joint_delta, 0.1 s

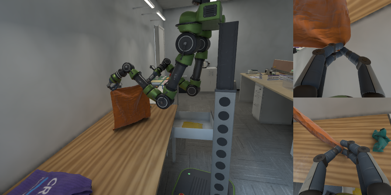R joints 4 3 135 58 -100 84, 529 -120 1152, 69 26 -68, 30 -95 -6, 0, tips 0 -5 146, 12 4 147, -12 1 146. L joints -1 18 117 -22 -79 -108, 680 207 1153, 63 -29 -72, 47 88 6, 0, tips 0 3 145, 12 -6 146, -12 -4 146. Torso joints 699. Base. Camera -142 1185 1411, 45 -85 -27, -89 -45 -6

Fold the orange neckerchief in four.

R479442515481517480500t500524485i500480489m500482490 L513454522504507485500t500478486i500516492m500517491 B500500500
